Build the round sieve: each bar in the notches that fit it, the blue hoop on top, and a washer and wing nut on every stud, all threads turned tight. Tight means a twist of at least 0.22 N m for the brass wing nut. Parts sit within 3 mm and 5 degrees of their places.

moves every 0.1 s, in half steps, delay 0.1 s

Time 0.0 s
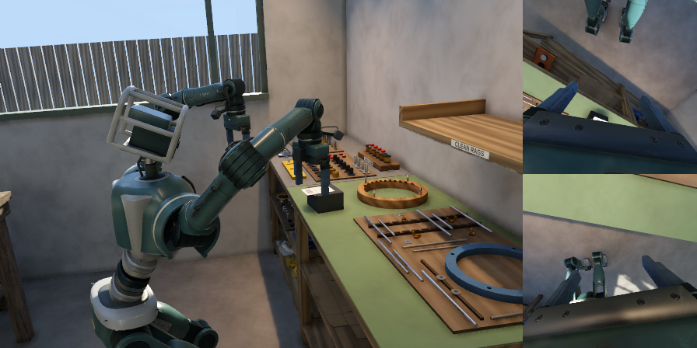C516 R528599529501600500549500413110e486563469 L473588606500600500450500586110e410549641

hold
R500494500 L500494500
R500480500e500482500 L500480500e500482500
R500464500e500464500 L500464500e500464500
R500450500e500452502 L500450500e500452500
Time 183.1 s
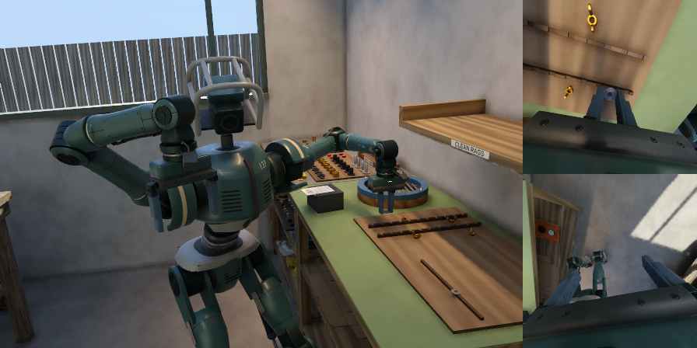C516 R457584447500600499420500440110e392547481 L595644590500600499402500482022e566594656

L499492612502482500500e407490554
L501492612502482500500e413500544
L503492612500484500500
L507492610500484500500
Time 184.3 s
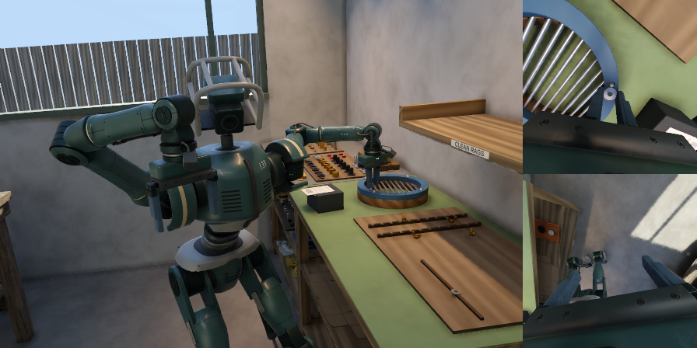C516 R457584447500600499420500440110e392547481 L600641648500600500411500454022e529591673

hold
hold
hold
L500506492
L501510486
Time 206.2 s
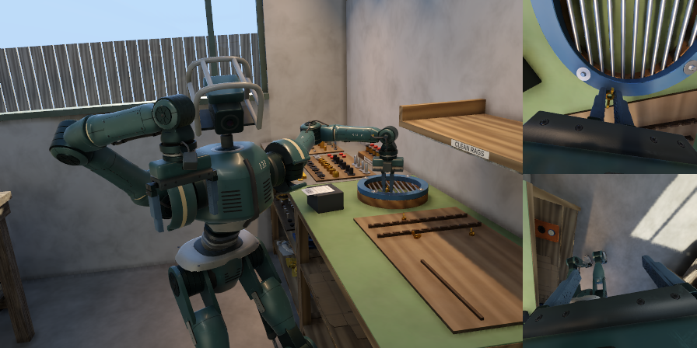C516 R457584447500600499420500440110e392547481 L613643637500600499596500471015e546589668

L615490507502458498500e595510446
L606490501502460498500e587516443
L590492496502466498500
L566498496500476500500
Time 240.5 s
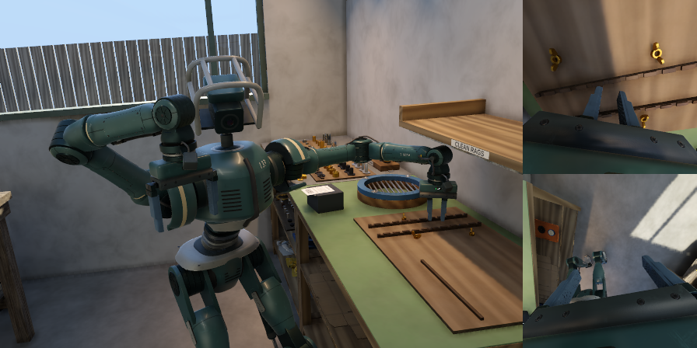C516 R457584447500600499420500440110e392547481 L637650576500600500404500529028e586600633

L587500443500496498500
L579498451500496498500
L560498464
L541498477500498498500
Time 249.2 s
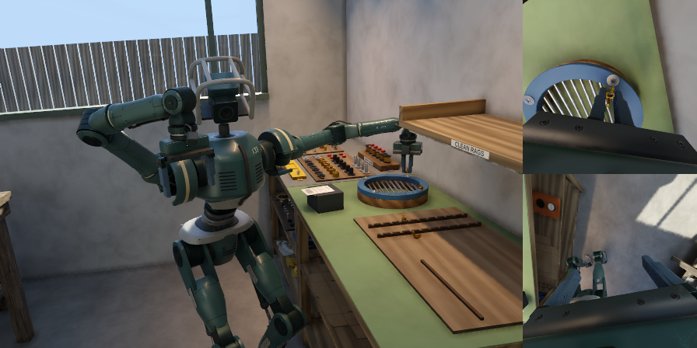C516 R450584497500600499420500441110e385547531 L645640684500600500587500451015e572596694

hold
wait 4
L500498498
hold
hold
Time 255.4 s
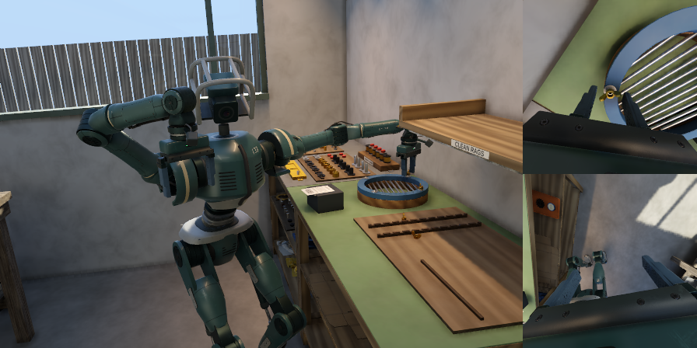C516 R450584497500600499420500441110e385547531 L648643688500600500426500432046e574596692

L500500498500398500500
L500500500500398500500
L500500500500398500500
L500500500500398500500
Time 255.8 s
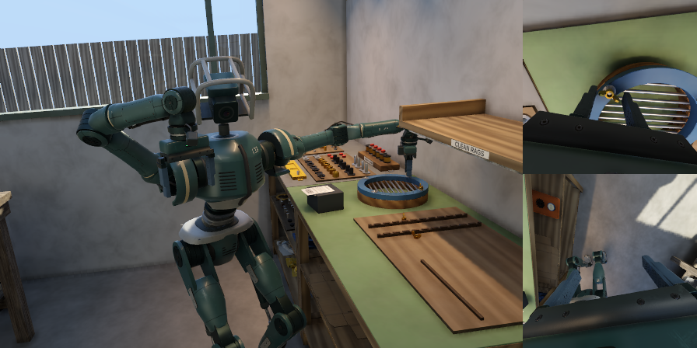C516 R450584497500600499420500441110e385547531 L648643687500600500489500401046e574596692

L500500500500404500460
L500500500500438500460
L500500500500476500460
L500500500500498500466
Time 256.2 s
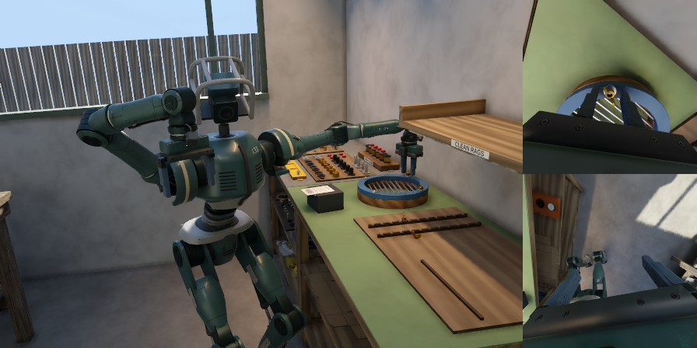C516 R450584497500600499420500441110e385547531 L648643687500600500549501413035e574596692

L500500500500508500500
L500500500500546500500
L500500500500590500500
L500500500500614500500
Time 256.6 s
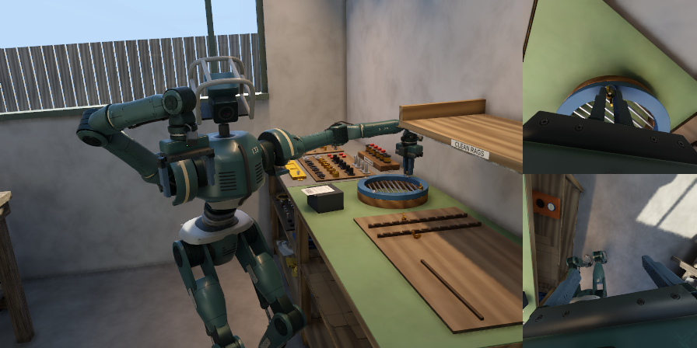C516 R450584497500600499420500441110e385547531 L648643687500600500540501408014e574596692

L500500500500616500500
L500500500500618500500
L500500500500618500500
L500500498500618500500
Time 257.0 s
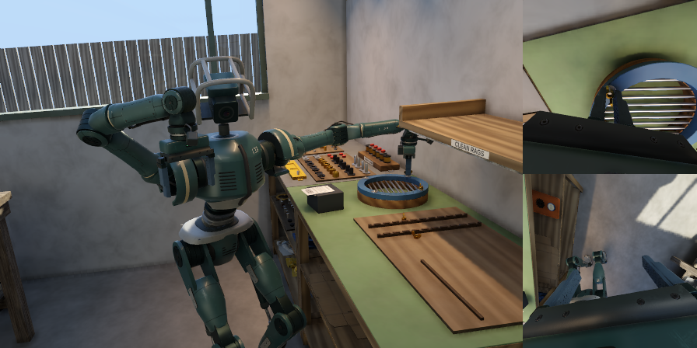C516 R450584497500600499420500441110e385547531 L648643688500600500461500408014e574596692

L500500498500616500500
L500500498500618500500
L500500498500620500500
L500500498500618500500
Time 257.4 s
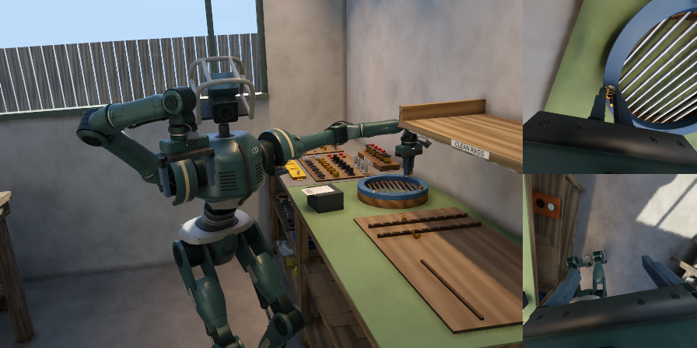C516 R450584497500600499420500441110e385547531 L648643688500600500406500467014e574596692

L500500498500616500500
L500500498500618500500
L500500498500612500500e502506500
L500500498500572500500
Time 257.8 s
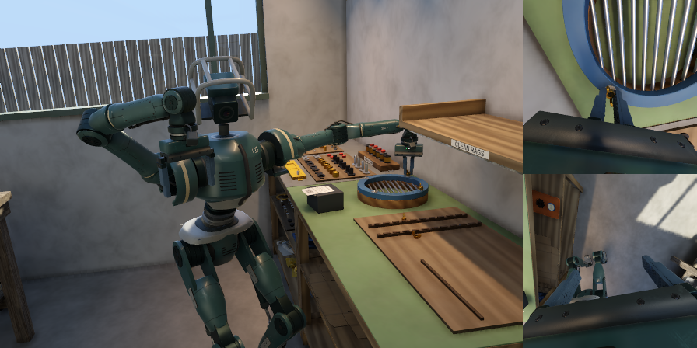C516 R450584497500600499420500441110e385547531 L648643688500600500413500549014e573595692

hold
hold
L500500498500500500500
hold
L500500498500492500532
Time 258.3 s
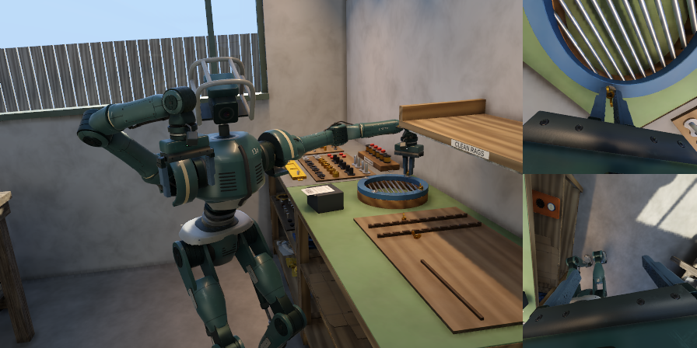C516 R450584497500600499420500441110e385548531 L648643688500600500432500574014e574596692

L500500498500454500500
L500500500500410500500
L500502502500386500500
L500502502500382500500
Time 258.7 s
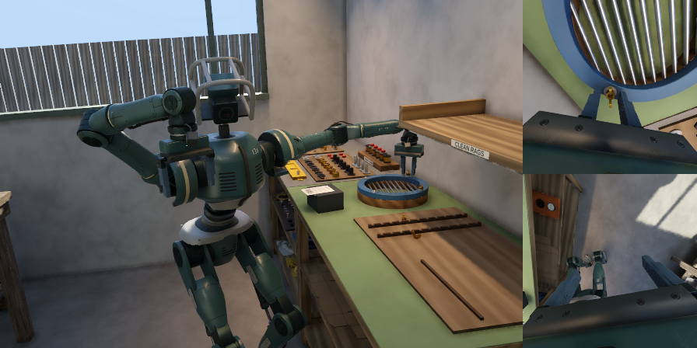C516 R450584497500600499419500441110e385548531 L648643687500600500413500550036e574596692

L500500500498382500500
L500500500498382500500
L500500500500382500500
L500502500500384500500
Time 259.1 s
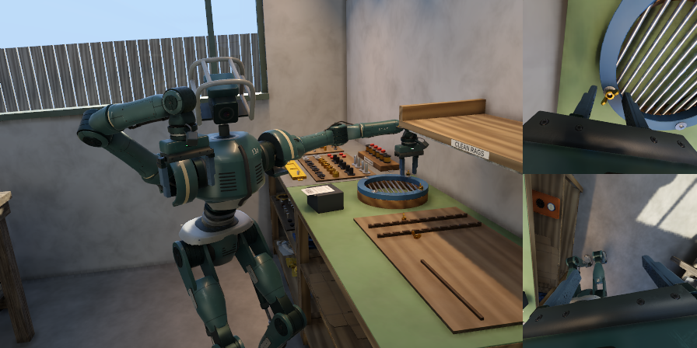C516 R450584497500600499420500441110e385548531 L648643687500600500405500468046e574596692

L500502500500384500500
L500500500500382500500
L500500500500382500500
L500500500500382500500
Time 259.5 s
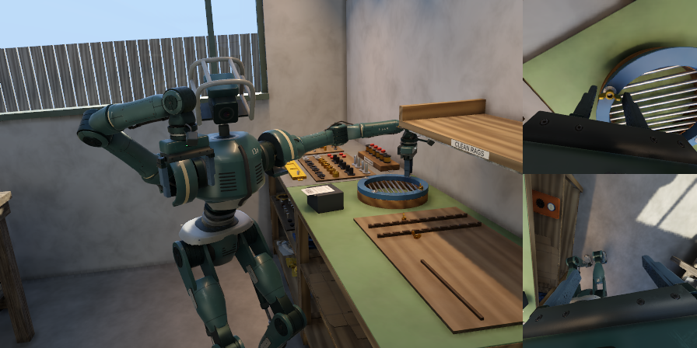C516 R450584497500600499420500441110e385548531 L648643687500600500459500409046e574596692

L500500500500382500500
L500500500500390500460
L500502500500430500460
L500500500500472500460
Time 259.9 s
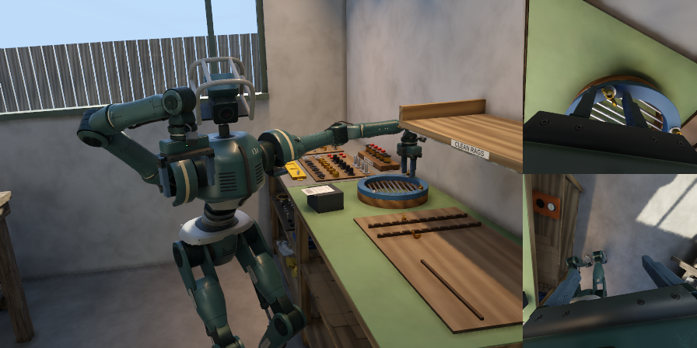C516 R450584497500600499420500441110e385548531 L648643687500600501539501408046e574596692

L500500500500496500463
L500500500500508500500
L500500498500548500500
L500500500500590500500
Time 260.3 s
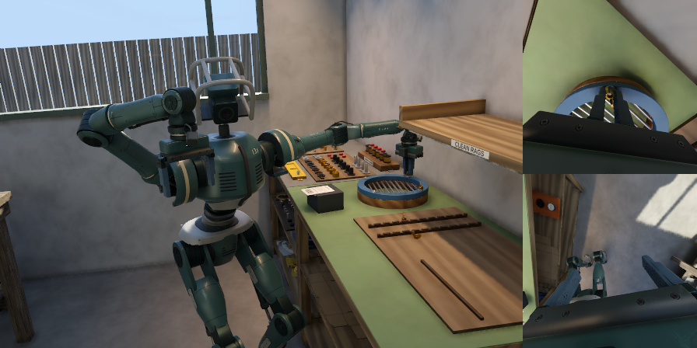C516 R450584497500600499420500441110e385548531 L648643687500600500549501413015e574596692

L500500498500614500500
L500500500500618500500
L500500500500616500500
L500500500500618500500
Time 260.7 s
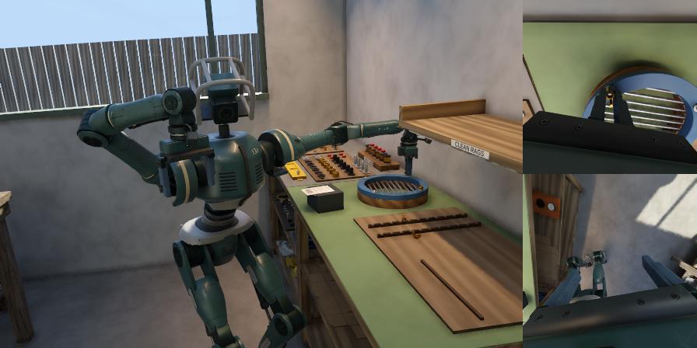C516 R450584497500600499420500441110e385548531 L648643687500600500480500402014e574596692

L500500500500618500500
L500500500500618500500
L500500500500620500500e500504502
L500500500500616500500
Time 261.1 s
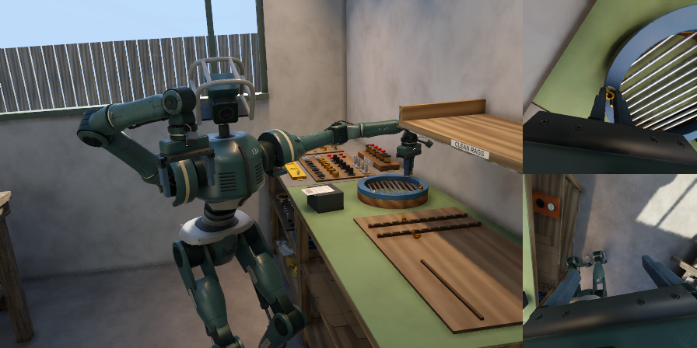C516 R450584497500600499420500441110e385548531 L648643687500600500414500450014e574595692

L500500500500616500500
L500500500500618500500
L500500500502618500500
L500500500502610500500
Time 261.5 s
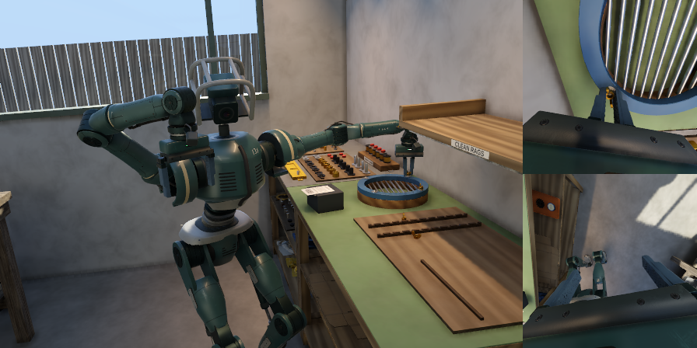C516 R450584497500600499420500441110e385548531 L648643687500600500405500530014e574596692

L500500500500572500500
hold
hold
L500500500500500500500
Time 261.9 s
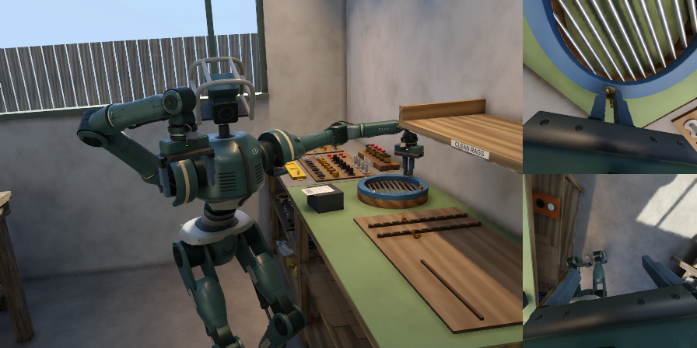C516 R450584497500600499420500441110e385548531 L648643687500600500432500574014e574596692

L500500500500492500532
L500500500500454500500
L500500500500412500500
L500502500500390500500
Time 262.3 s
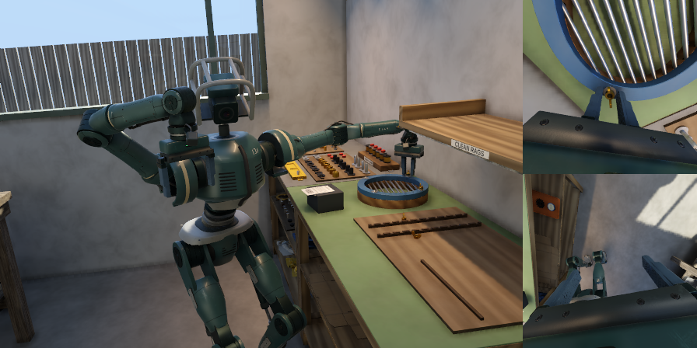C516 R450584497500600499420500441110e385548531 L648643687500600500418500558030e574596692

L500500500500384500500
L500500500500382500500
L500500500500382500500
L500500500500382500500
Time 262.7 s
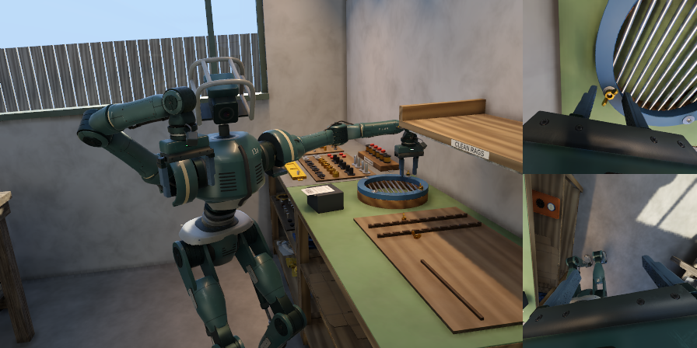C516 R450584497500600499420500441110e385548531 L648644687500600500402500479046e574596692

L500500500500382498500
L500500500500382498500
L500500500500382500500e500506502
L500500500498382500500
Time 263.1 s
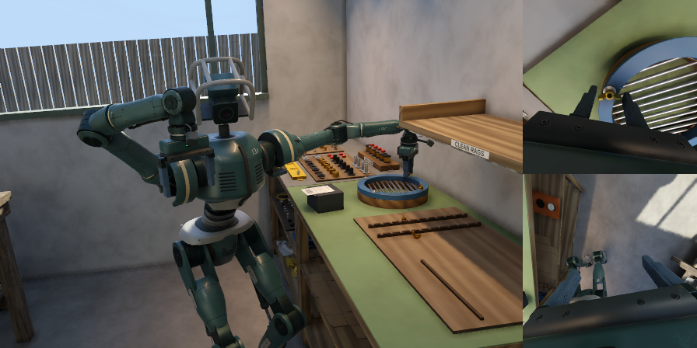C516 R450584497500600499420500441110e385548531 L648644687500600501450501414046e573595692

L502500498498382500500
L500500500500382500500
L500500500500390500460
L500500500500430500460
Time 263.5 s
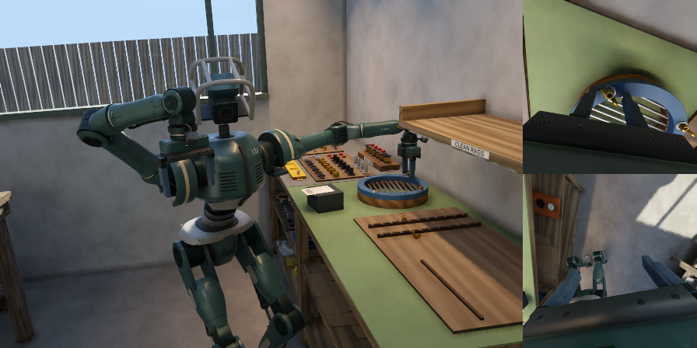C516 R450584497500600499420500441110e385548531 L648644687500600500530500405046e574596692

L500500500500472500460
L500502500500496500467
L500500500500508500500
L500500500500546500500
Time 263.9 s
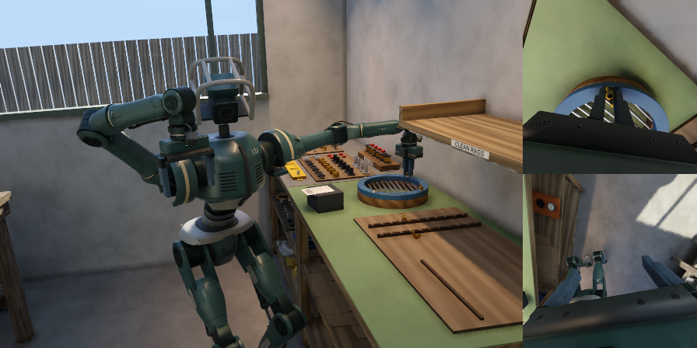C516 R450584497500600499420500441110e385548531 L648644687500600500549500413015e573596692

L500500500500590500500
L500500500500614500500
L500500500500618500500
L500500500502618500500
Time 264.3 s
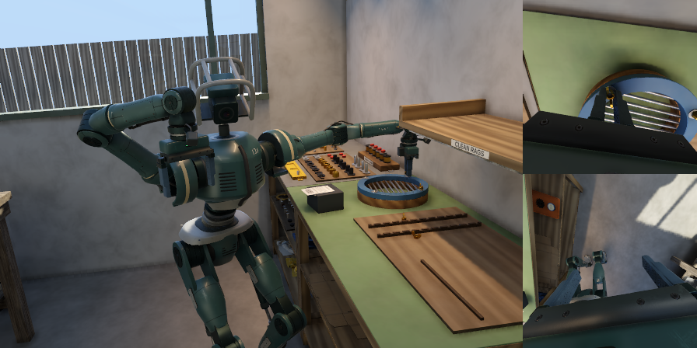C516 R450584497500600499420500441110e385548531 L648644687500600500490500400014e574596692

L500500500502618500500
L500500498500616500500
L500500498500618500500
L500500498500618500500
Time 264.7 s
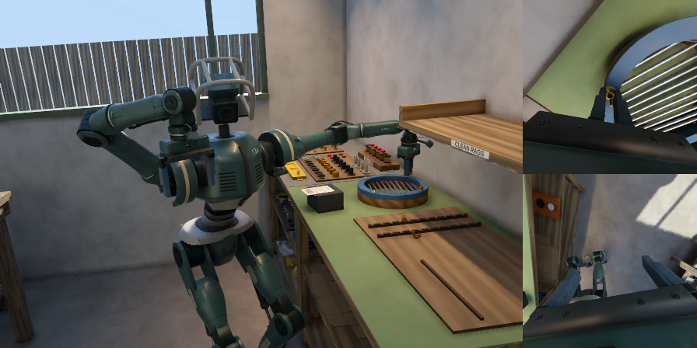C516 R450584497500600499420500441110e385548531 L648644687500600500419500441014e574596692

L500500498500618500500
L500500498500616500500
L500500498500618500500
L500500498500616500500
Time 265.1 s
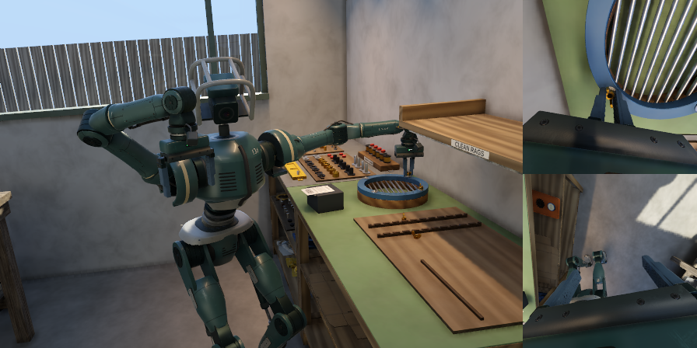C516 R450584497500600499420500441110e385548531 L648644687500600500402500520014e573595692

L500500498500610500500
L500500498500572500500
hold
hold
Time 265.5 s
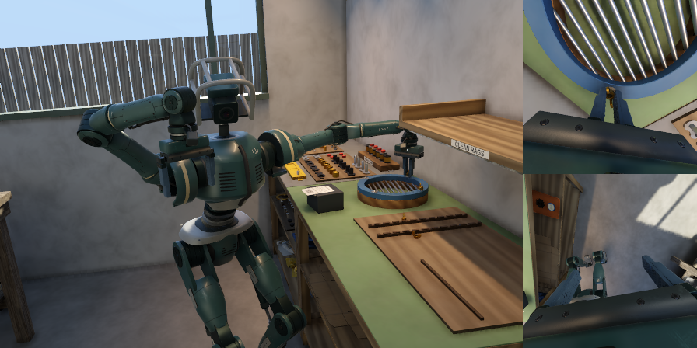C516 R450584497500600499420500441110e385548531 L648644687500600500433500574014e573595692

hold
L500500500500454500532
L500500498500406500500
L500500500500382500500
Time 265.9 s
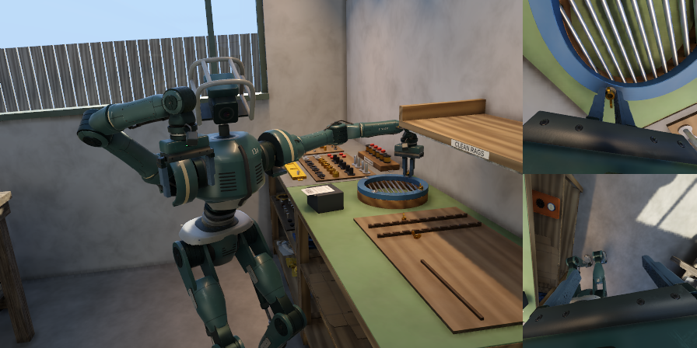C516 R450584497500600499419500441110e385548531 L648644687500600500419500559022e573595692

L500500502500382500500
L500500502500382500500
L500500500500382500500
L500500500500384500500
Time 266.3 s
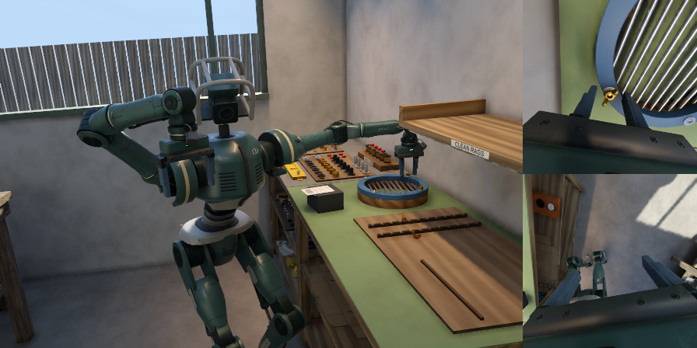C516 R450584497500600499420500441110e385548531 L648644687500600501402500479046e573595692

L500500500500384500500
L500500500500382500500
L500500500500382500500
L500500500498384500500
